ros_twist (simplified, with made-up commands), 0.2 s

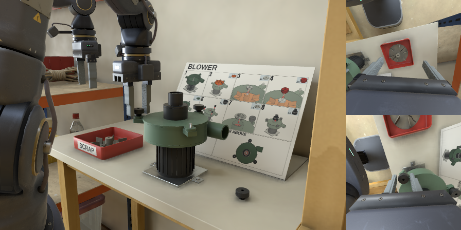R 420 -33 161, 0 0 -100, 100 -7 0, 36. L 417 206 211, 0 0 -100, 24 97 0, 110. Base. Camera -8 -564 304, 70 68 -23, 69 -72 0

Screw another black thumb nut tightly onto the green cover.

right_twist: {linear: {x: 0.002, y: -0.002, z: -0.004}, angular: {x: 0.03, y: -0.03, z: 2.17}}
right_gripper: {position: 0.036}
left_twist: {linear: {x: 0.000, y: 0.000, z: 0.000}, angular: {x: 0.00, y: 0.00, z: 0.00}}
left_gripper: {position: 0.110}
cmd_vel: {linear: {x: 0.000, y: 0.000}, angular: {z: 0.00}}
